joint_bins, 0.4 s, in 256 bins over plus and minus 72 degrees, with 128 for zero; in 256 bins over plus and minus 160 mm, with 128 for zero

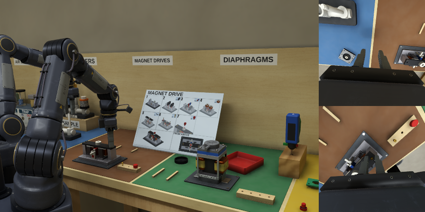R joints -56 49 -30 90 7 57 51, 432 51 87, -1 0 -100, -38 -92 0, 16. L joints 15 9 -4 94 -19 71 7, 402 400 182, 0 0 -100, 35 -94 0, 35. Torso joints 509. Base. Camera -184 -1082 499, 60 77 -20, 78 -62 -4

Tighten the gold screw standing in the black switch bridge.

129 128 130 128 125 127 121 1 128 128 128 128 128 128 128 81 128 128 128 128
